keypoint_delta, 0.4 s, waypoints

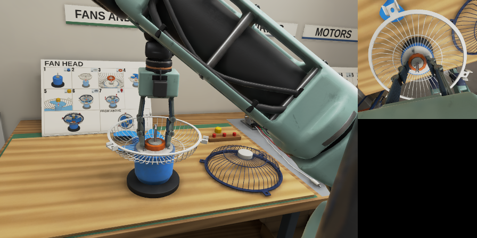R -42 299 624, -1 100 0, 98 1 19, 55. Base. Camera 447, 3 36 93, 100 -7 0

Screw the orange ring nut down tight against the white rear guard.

R500500500489500498511500502 B500500500
